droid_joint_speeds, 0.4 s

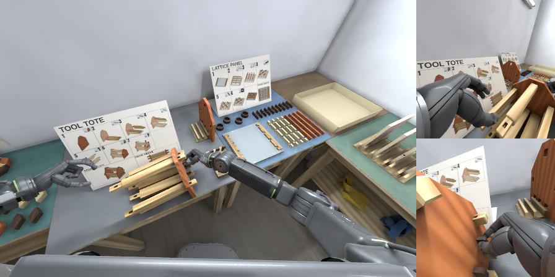R joints 33 19 -65 83 56 -25 47, 472 113 71, -25 77 -59, 96 28 -4, 0, tips 12 33 104, 13 47 105, 6 38 53, -8 35 48, -18 34 43. L joints 85 116 -116 116 -15 32 131, 332 383 225, 14 -74 -66, -99 -5 -15, 39, tips 13 -13 104, 20 -65 106, 5 -65 105, -8 -34 55, -18 -33 50. Torso joints 856. Base. Camera 128 3 671, 63 1 -78, 2 -100 0

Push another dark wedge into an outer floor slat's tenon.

[0.04, -0.01, -0.12, -0.19, 0.35, 0.18, -0.27, 0.99, 0.000, 0.000, 0.000, 0.000, 0.000, 0.000, 0.000, 0.000, 0.000, 0.000, 0.003, -0.003, 0.000, 0.002, -0.003, 0.00, 0.00, 0.00, 0.00, 0.00, 0.00, 0.00, 0.52, 0.000, 0.000, 0.000, 0.000, 0.000, 0.000, 0.000, 0.000, 0.000, 0.000, 0.000, 0.000, 0.000, 0.000, 0.000, 0.000, 0.000, 0.000, 0.000]
